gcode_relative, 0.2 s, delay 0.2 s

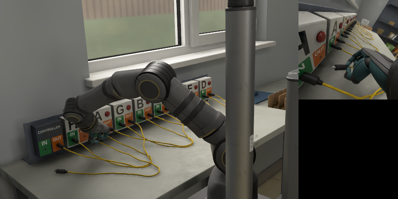R 567 75 43, 41 -6 -91, -15 -99 0, 0, tips 9 31 90, 16 42 91, 6 38 52. Base. Camera -392 691 487, 71 -65 -25, -68 -73 -6

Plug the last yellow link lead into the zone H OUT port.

G91 G1 X-10.6 Y-0.5 Z-17.6 A0.3 B1.8 C-5.9 S0.1
